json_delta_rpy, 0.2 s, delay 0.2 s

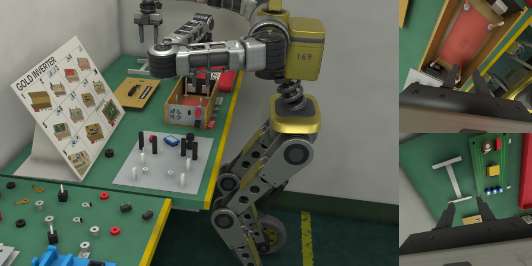R 536 -367 138, 0 0 -100, -99 10 0, 50. L 263 23 122, 0 -1 -100, -95 -30 0, 35. Base. Camera 104 1457 710, 10 -87 -48, -99 -13 3

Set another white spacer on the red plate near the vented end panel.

{"left": {"position": {"x": 6.8, "y": 54.6, "z": -4.7}, "rotation": {"roll": -0.3, "pitch": -0.1, "yaw": 9.6}}}
